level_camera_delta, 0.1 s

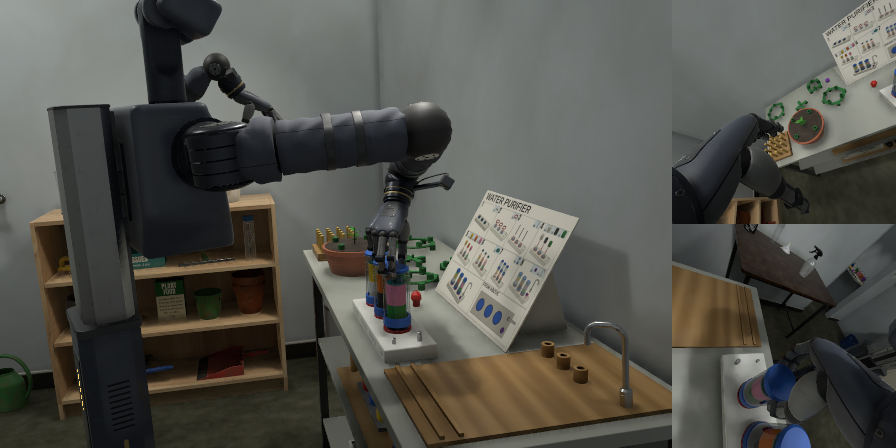R 107 336 1174, 0 100 0, -48 0 -88, 49, tips 15 15 124, 24 79 126, 6 79 125, -10 40 63, -21 40 57. L -212 76 1644, 0 100 0, -94 0 -35, 96, tips 15 12 123, 21 -106 124, 4 -106 125, -13 -107 122, -28 -104 102. Base. Camera 502, -1 20 98, 100 5 0

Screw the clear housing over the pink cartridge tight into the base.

R501501499500552500485t502517498i499490498m500490498r500500498l501500498 L501499500
